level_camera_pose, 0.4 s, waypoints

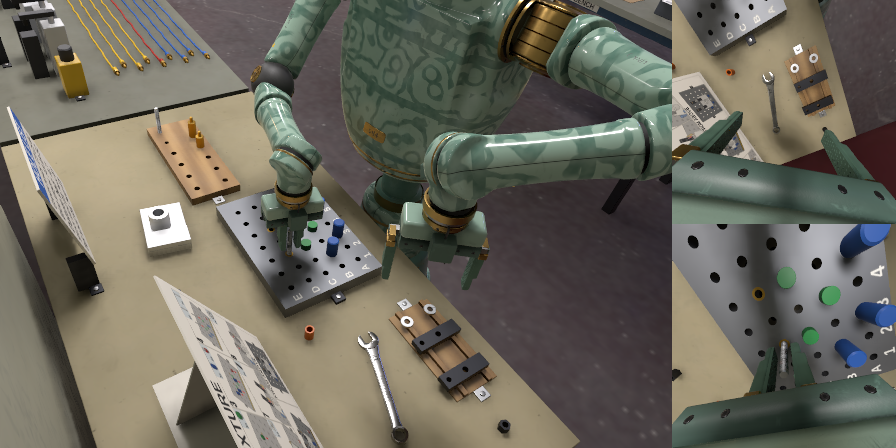R -18 758 722, -1 100 0, 93 1 36, 20. L 194 575 500, 1 100 0, 99 -1 -10, 110. Base. Camera 1681, 7 69 72, 99 -10 0
R495689431499600500593501536020 L549644375501600500599499490110 B500500500

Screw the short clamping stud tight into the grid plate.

R495690431498600500532501595020
